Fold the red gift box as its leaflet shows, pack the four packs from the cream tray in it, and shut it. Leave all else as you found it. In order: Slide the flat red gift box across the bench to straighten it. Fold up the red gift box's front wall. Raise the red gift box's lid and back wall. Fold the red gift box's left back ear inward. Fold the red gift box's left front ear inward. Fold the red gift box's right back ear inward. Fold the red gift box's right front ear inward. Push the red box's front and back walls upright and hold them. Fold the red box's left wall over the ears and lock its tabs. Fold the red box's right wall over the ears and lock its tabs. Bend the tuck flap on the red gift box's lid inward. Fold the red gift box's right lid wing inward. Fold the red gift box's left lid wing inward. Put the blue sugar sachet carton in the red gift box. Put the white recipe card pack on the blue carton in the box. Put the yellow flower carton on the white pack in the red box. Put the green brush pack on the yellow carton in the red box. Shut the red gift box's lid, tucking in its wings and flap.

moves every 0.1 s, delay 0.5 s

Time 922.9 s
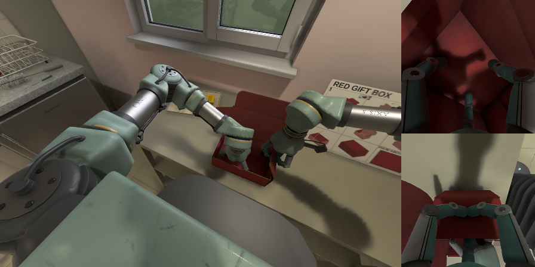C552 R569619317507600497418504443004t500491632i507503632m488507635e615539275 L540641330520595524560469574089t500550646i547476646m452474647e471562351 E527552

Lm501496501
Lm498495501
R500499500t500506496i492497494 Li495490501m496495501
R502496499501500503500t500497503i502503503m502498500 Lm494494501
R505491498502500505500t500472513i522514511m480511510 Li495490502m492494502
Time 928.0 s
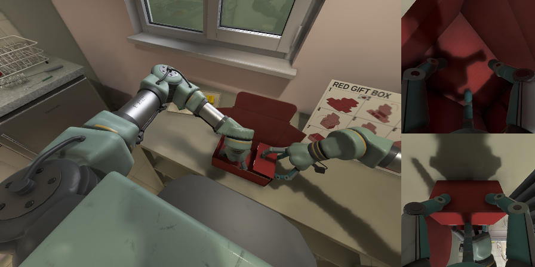C552 R570628317461590517423478440076t500454647i540523647m460523647e630552255 L539641331519595525560469574084t500550646i545475646m459475646e471562351 E527552

Lm499496502
Rt500501500i499500500 Lm497495502
R498501501498500496500t500508494i492495491 Lm495495502
R498503501495500490500t500511489i490494488m500499500 Li493490501m493495502
R497505501493500485500t500513488i489494488 Li494490501m492495502
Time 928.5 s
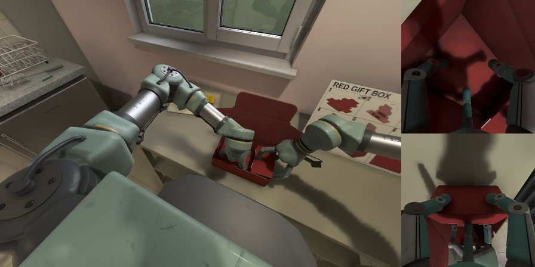C552 R569630317476597511420487441076t500455646i540523647m460523647e626549262 L539642331519595525560469574079t500550646i544476646m465476646e472562350 E527552

R497507502492500482500t500512491i489495493 Lm490494502
R497507502493500484500i489495496 Lm489494502
R497507501495500487500i489495498 Lm487494502
R497506500496500492500 Lm486494502
R498506500498500495500t500504500i493498499 Li496491502m484494502
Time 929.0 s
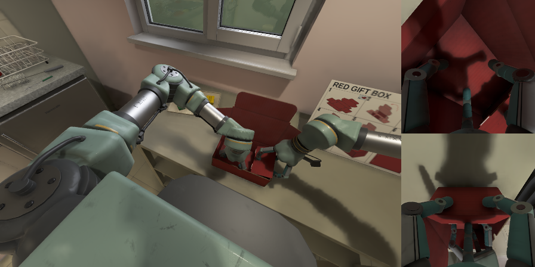C552 R569631317481598508419489442064t500462639i532518638m461523647e625548263 L539642331519595525560469574079t500550646i543475647m465476646e472562350 E527552

R499506500t500496506i493499499m500501500 Lm483493502
R499506500t500498504i493499497m507496499 Lm482493501
R499506500t500506499i486496492m519489495 Li498490501m481492501
Ri486496492m519489495 Lm480492501
Rt500505498i487497495m511495498 Li500490501m479492501
